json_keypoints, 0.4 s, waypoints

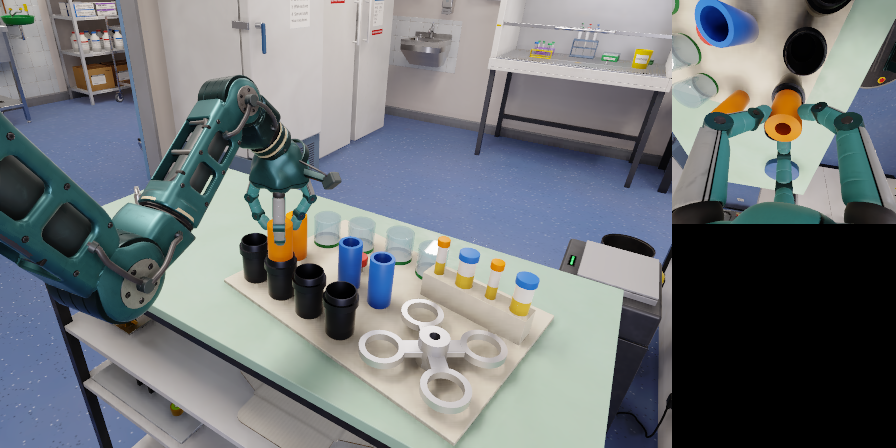R 562 -9 148, 11 8 -99, -86 51 -5, 36, tips 0 -25 152, 23 14 152, -24 14 152. Base. Camera -14 -369 528, 80 36 -48, 42 -90 3
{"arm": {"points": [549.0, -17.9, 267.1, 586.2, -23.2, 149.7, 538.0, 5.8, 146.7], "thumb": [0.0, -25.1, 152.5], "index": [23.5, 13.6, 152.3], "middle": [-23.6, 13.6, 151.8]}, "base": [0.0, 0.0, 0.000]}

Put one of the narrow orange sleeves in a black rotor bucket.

{"arm": {"points": [548.6, -18.0, 226.8, 579.7, -19.4, 109.1, 544.0, 2.1, 106.8], "thumb": [0.0, -18.6, 150.0], "index": [15.0, 8.1, 149.3], "middle": [-15.6, 9.1, 148.8]}}
